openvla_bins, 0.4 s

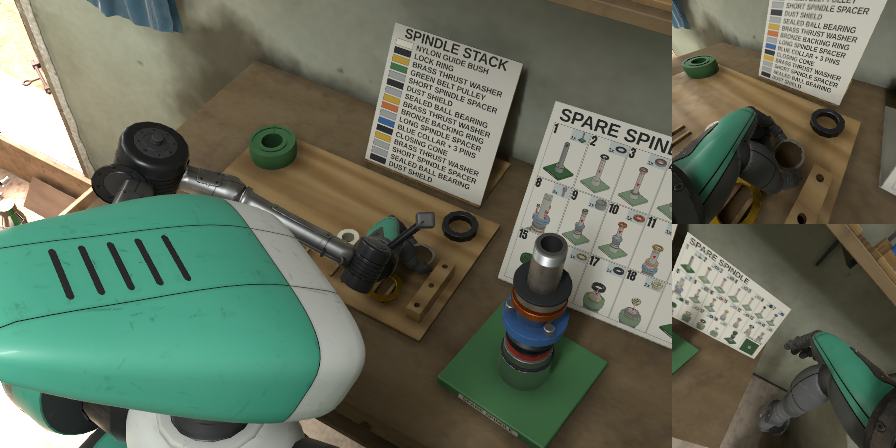R 461 86 761, 6 66 75, 59 -63 50, 96, tips 15 -12 123, 21 106 124, 4 106 125, -13 107 122, -28 104 102. L 136 50 1329, 59 38 71, 31 71 -64, 29, tips 17 -15 124, 15 -74 125, 7 -44 69, -10 -41 61, -21 -39 55. Base. Camera 1050, -5 -67 -74

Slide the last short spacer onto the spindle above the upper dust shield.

128 128 128 128 128 128 255 128 128 128 128 128 128 128 128 128 128 128 128 128 128 128 128 121 121 128 128 128 37 128 128 128 128 129 128 128 128 125 128 127 126 127 127 126 128 128 128
